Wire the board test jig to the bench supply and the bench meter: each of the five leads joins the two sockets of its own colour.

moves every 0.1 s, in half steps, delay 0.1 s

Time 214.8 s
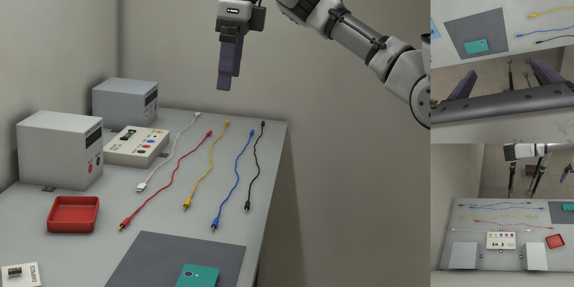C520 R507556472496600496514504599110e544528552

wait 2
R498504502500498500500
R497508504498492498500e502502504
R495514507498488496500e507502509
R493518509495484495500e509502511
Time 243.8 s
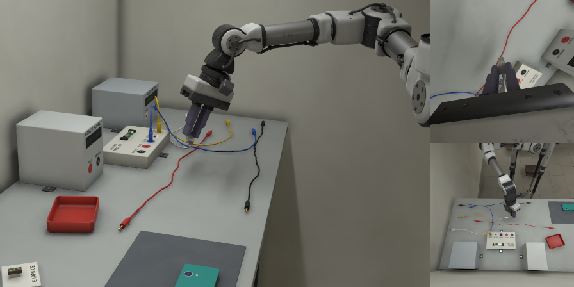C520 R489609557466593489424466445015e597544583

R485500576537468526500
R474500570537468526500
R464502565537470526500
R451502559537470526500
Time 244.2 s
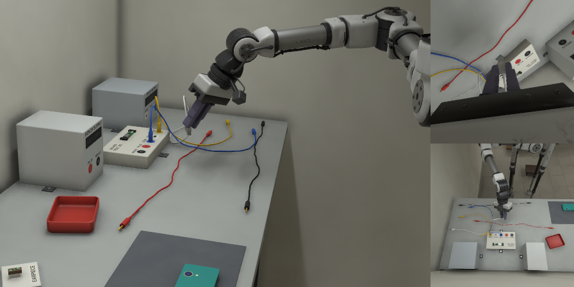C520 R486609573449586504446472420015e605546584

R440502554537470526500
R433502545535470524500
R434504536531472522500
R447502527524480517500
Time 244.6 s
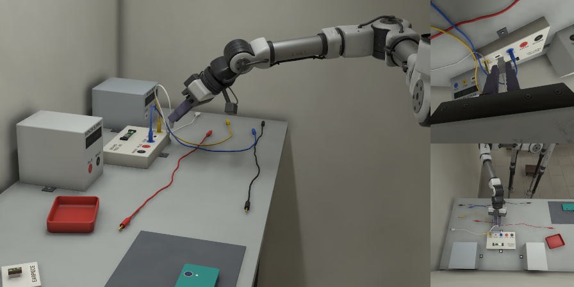C520 R474609585432573512470488405015e603551585

R466502516518486512500
R483500506
R494500503502498504500
hold
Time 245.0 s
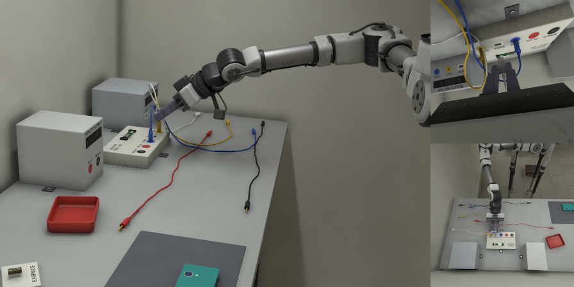C520 R466610589425564513482499402015e599555585

hold
R498514500
R498526500502500500500
R498530500
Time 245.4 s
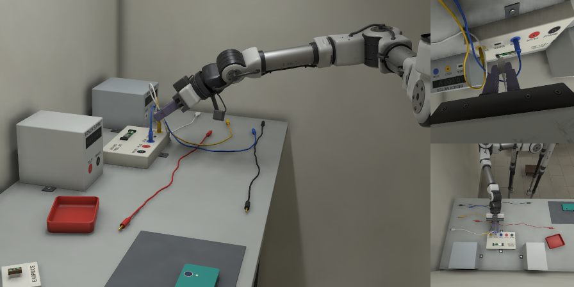C520 R466611589424564513482499402015e599556585

R500524500
R500520500
R500518500
R500516500
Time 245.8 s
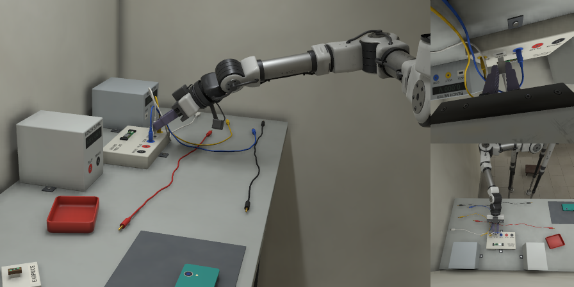C520 R465616589424564513482499402015e599560585

R500514500
R500516500
R500524500
R500530500500500498500
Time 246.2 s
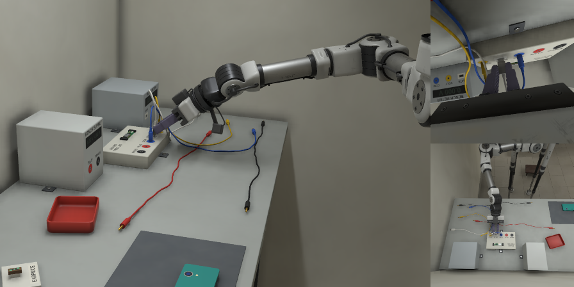C520 R466618589423563514482500402015e599562585

R500536500
hold
hold
R500522500
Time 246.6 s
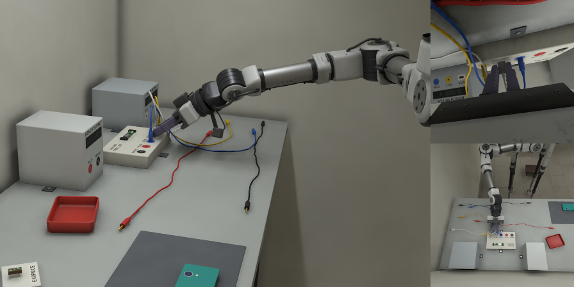C520 R466620589422561514482500402015e599564585

R500516500
R500510500
R500504500499500494512
hold
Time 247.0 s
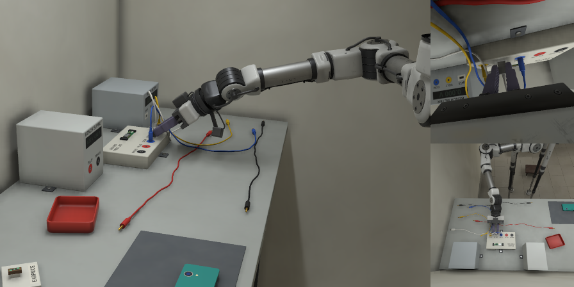C520 R465620589423562514482500402015e599563585

hold
hold
R502498500
R514488496
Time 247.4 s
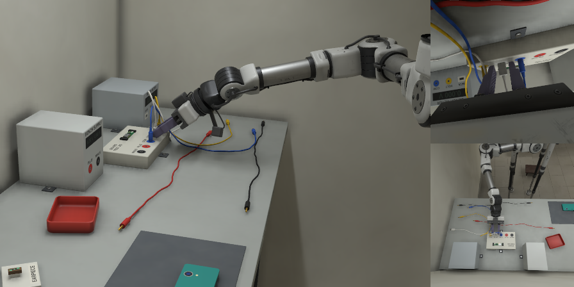C520 R465620589424564513482500402027e598562585

R528476497500502500500
R543470507498508500500
R555468521498518498500
R564470542498534498500
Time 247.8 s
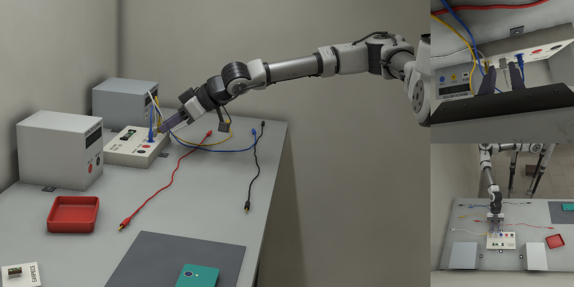C520 R471616589425564515480500402027e604560586

R568476562496546497503
R574484573494554497500
R578488577496554497500e540504497
R582492576496552497500e534504496
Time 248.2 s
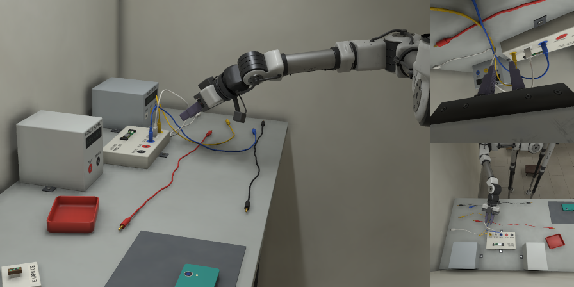C520 R485611601434566535451498413027e614558585

R587496580496550497500e536502496
R587498580496550497500e530498496
R586500578496554497500
R588508576496556497500
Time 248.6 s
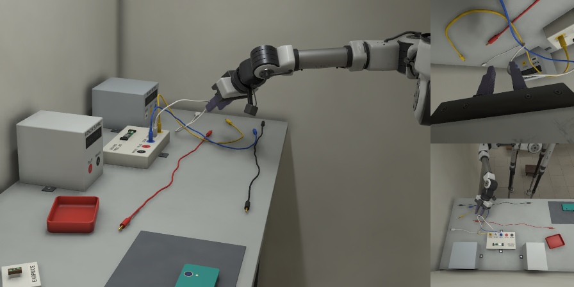C520 R503609618453569554422496437030e621559584

R588510576495554495500
R588512576495554495500
R586516572494554497500
R581524566496554497500
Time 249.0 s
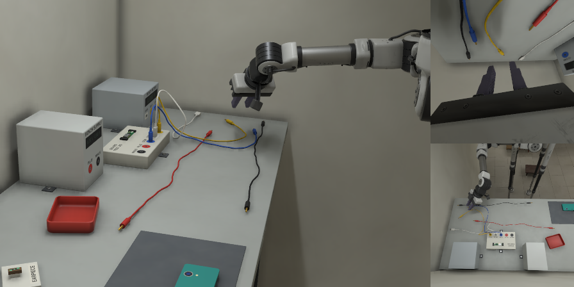C520 R522611634480573566404498473030e623558584

R574526559496548497500
R556522543498536496500
R538516530498524498500
R518508514500512498500e492512501
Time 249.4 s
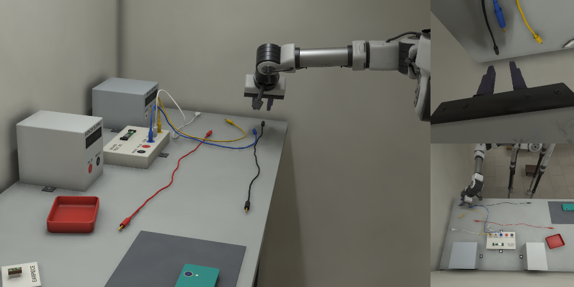C520 R537616647504575566400499507030e621560584

hold
R500498500500500500500
hold
R500504500
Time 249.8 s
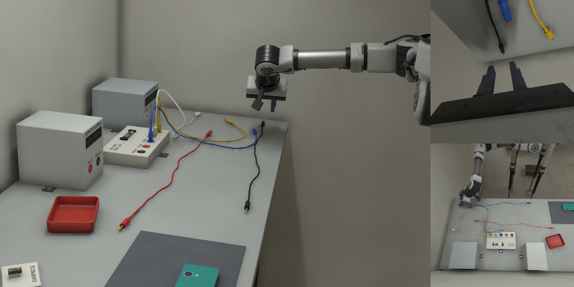C520 R540617649508575565401500513030e621561585

R499516504
R497528508
R496538513
R496542515
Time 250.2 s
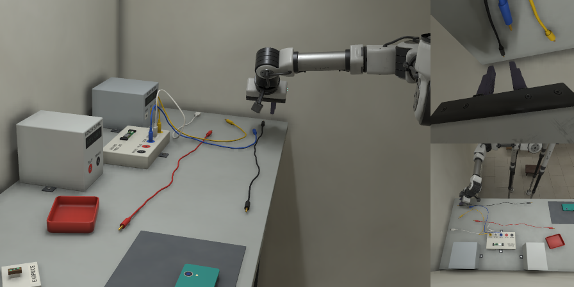C520 R540620650508575565401500513030e620562585

R500538512
R501528508
R500518504
R498514502
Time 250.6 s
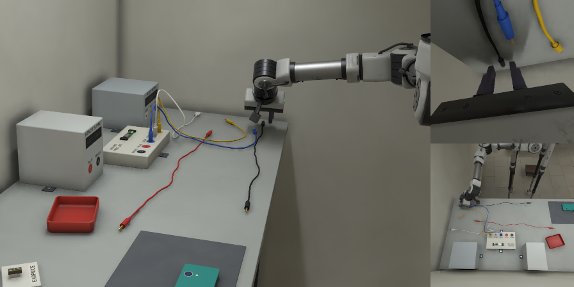C520 R539628652508575565401500513030e618566585

R498508500
R500504500
hold
R502500500500500500470
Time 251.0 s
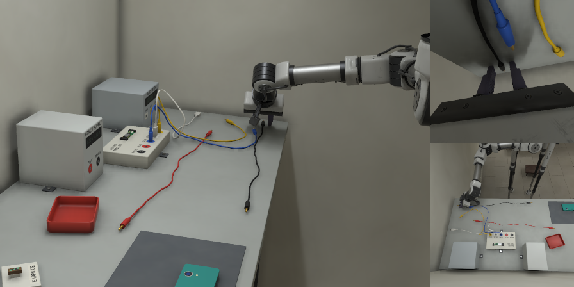C520 R539630653508575565401500513030e618567585

hold
hold
hold
hold
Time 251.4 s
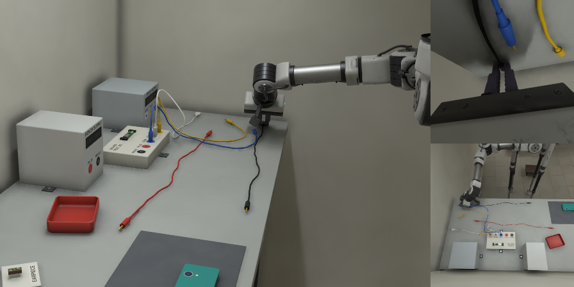C520 R539630653508575565401500513010e618567585

hold
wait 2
R498482496
R493464489497504504500
R478454467488514516500
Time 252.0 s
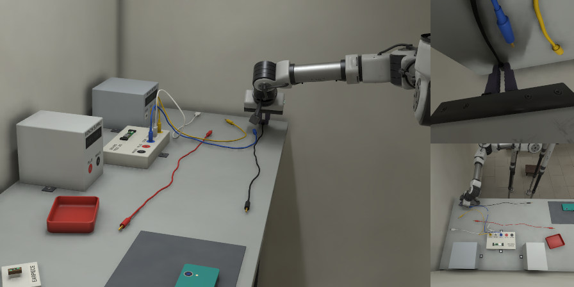C520 R539627652508575565401500513010e618567585

R463452444481524527500
R453452429476530533500e488506501
R448454424474532535500
R447462418472534536500
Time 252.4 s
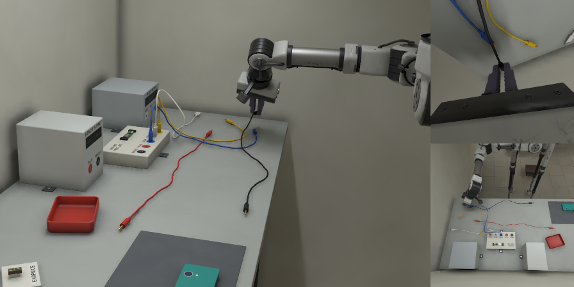C520 R531617640503585552407483532010e617565585

R445472414472534538500
R442482408472532538500
R441488403474532535500
R443494400474532535500e487548496
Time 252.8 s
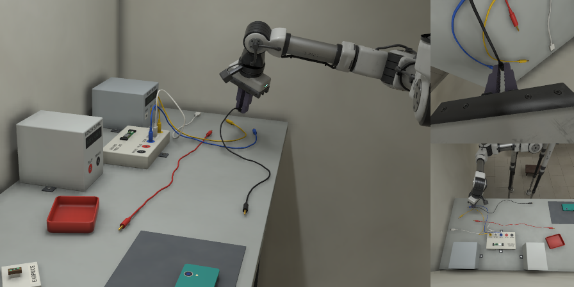C520 R519611621489593535424469557010e614569585

R443500400474532537500
R441502403472532538500
R441500403472532538500
R441500403472534538500
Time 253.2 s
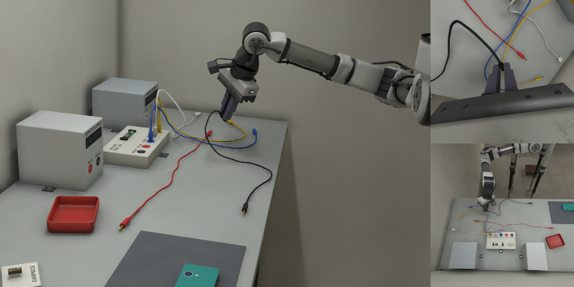C520 R507611599471593521450466579010e612579584

R442500404474534537500
R438498407474532537500e475568479
R434500409472532538500
R431504416472534538500
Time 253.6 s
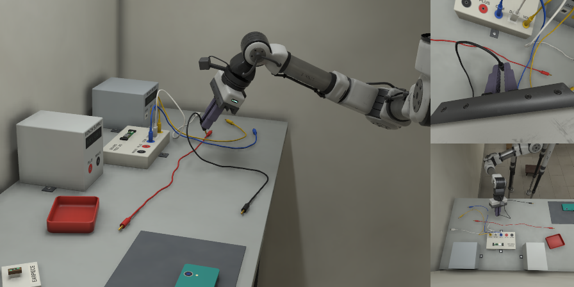C520 R494610579450586513480473594010e608592581

R426504423474532537500
R423504429474530535500
R426506439476528533500
R442506457483524524500
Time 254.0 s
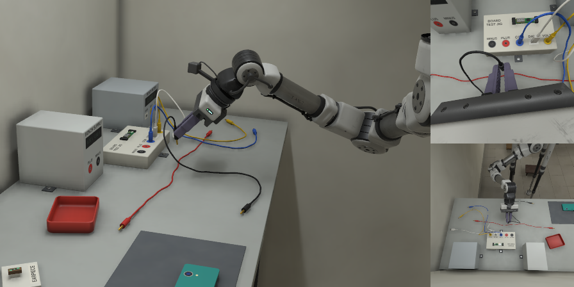C520 R478611563432573511507491599010e599606574

R460504473488516518500
R480502486
hold
R500500500500500500500
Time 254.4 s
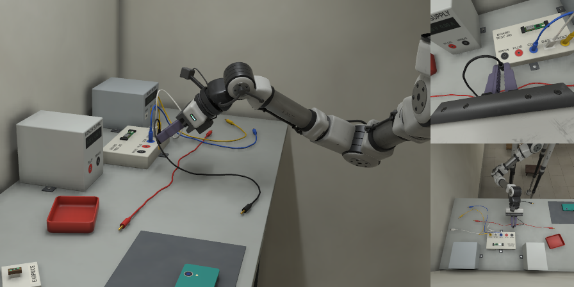C520 R471612557426566513518500598010e594613569

hold
hold
hold
R485500506
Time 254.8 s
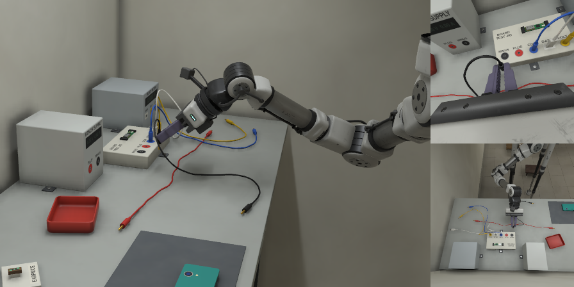C520 R471612557426566513518500598010e594613569

R467500512
R456502516
R456502516
R467508512
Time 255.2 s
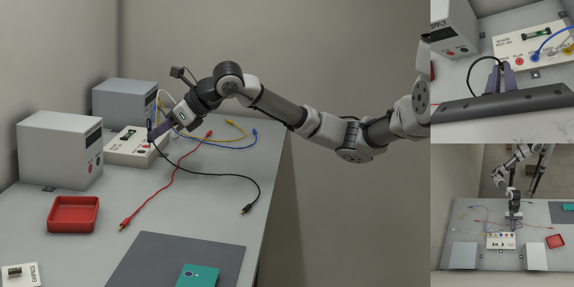C520 R464612560426566513517500598010e589611569

R481514508
R492516503
R498516500
R500516500
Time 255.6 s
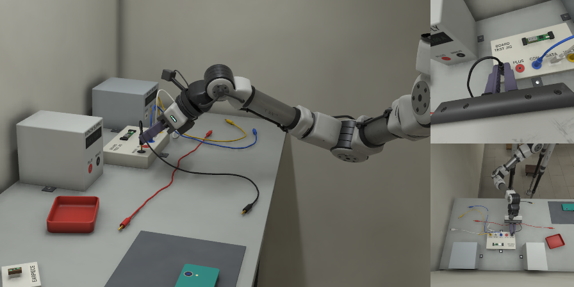C520 R460615561426566513518500598010e586610569

R500518500
R502522502
R502530500
R500532500
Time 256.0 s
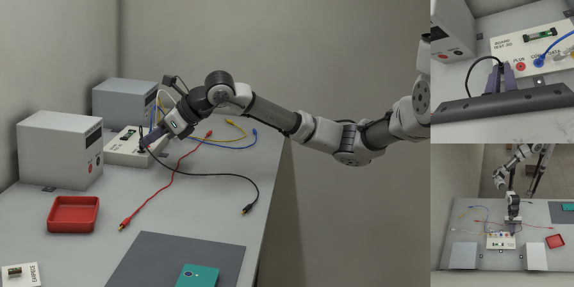C520 R460618561425565513517500598010e587612568

R500536500
R500536500
hold
hold
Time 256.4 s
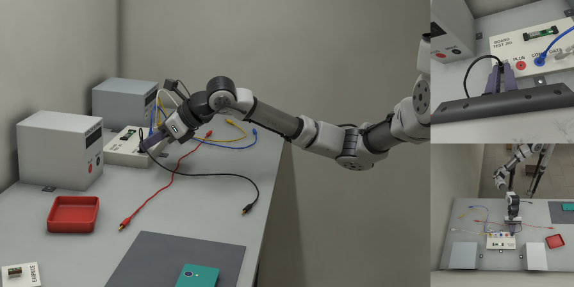C520 R460619561424563513517500598010e588615566

R500522500
R500516500
R500510500
R500504500499500494513
hold
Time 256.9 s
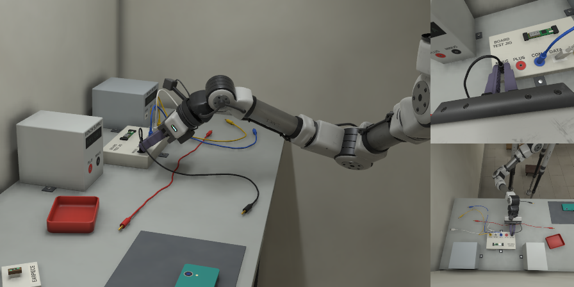C520 R460619561425564513518500598010e588614567

hold
hold
hold
hold
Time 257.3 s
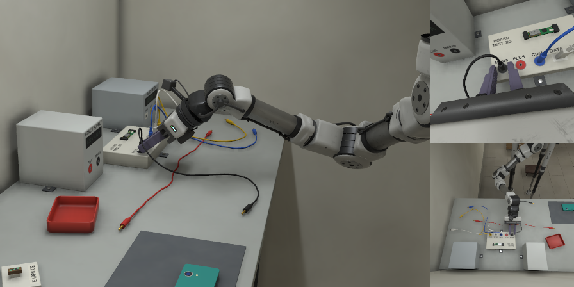C520 R460620561426566513517500598023e588614567

R502496500
R516488498
R530478498500500498500
R537472505503496492500
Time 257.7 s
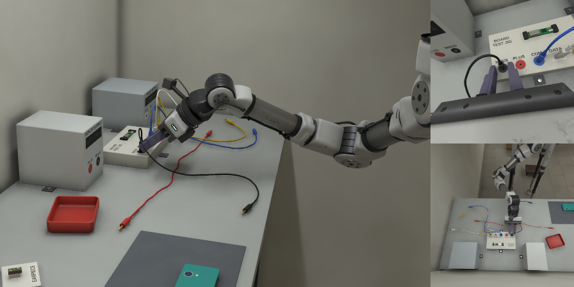C520 R462619561426566513517500598023e588613567

R538472513508488485500
R533478526515480474500
R531484538522472465508
R528488543525468461500
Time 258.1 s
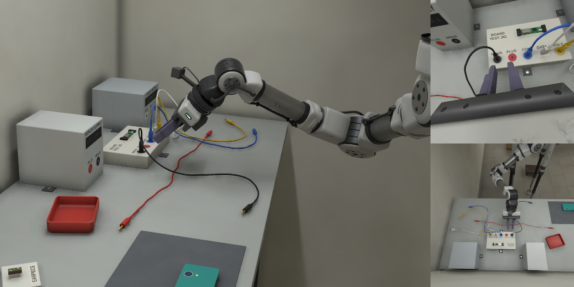C520 R469613564433573512509492599023e591606573

R528494543525468461500
R528496547523468459500
R531496555523468459500
R536496562525468461500
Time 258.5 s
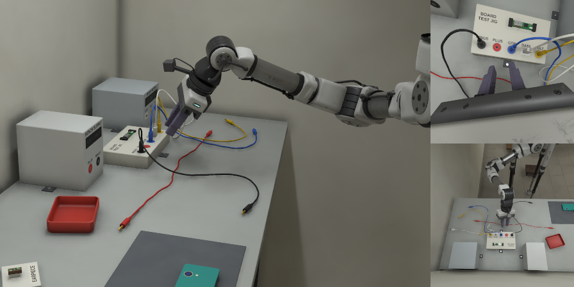C520 R475612574453587513481475595031e588589579

R539498568525468461500
R539500570525470459500
R537502568525470459500
R534504564525468461500e486458502
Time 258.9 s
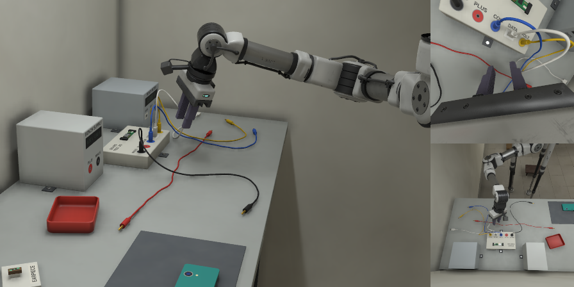C520 R483611588476595522451469582031e585575582

R534504562525468461500e486464500
R532506561525468459500
R531508559525468459500
R529512557525468461500
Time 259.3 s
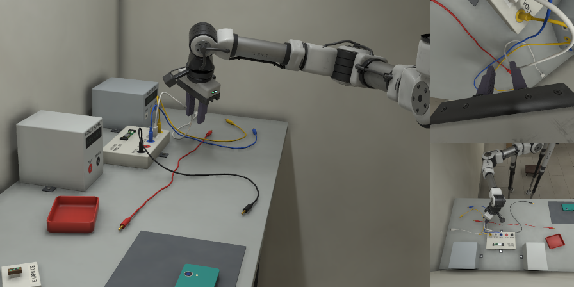C520 R490612601497593536425474561031e582566582

R527512555525470461500
R525514553524470463500
R522516548522472465500
R517512536517478474500
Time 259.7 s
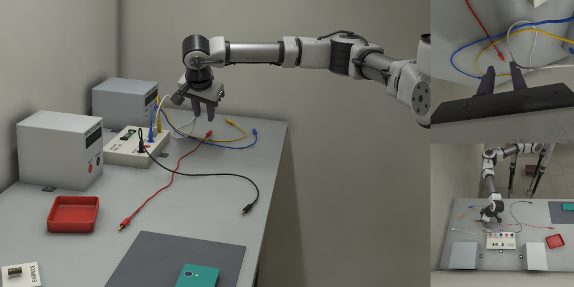C520 R496615613513583554408489538031e579561582

R511508521512486482500
R505504511507494491500
hold
R500500500500500500500
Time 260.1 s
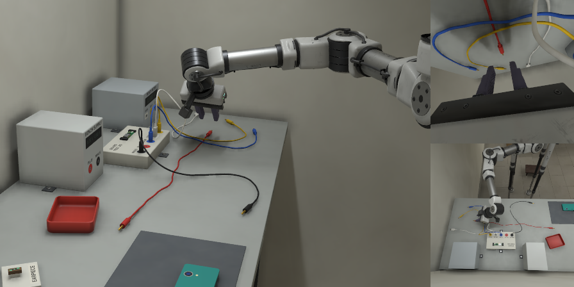C520 R499617619517575563404500527031e578559581

hold
R500502500
R500514504
R501528508
R501538512
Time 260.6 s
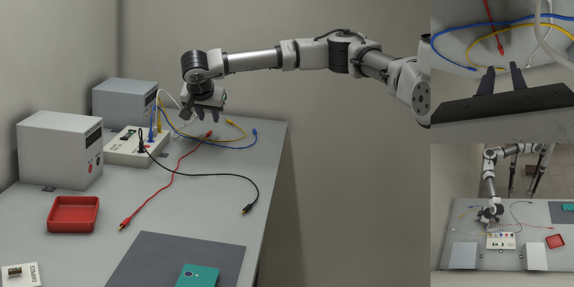C520 R499619619517575563404500527031e578559581

R502542514
R501538512e496528499
R501528508
R500520504
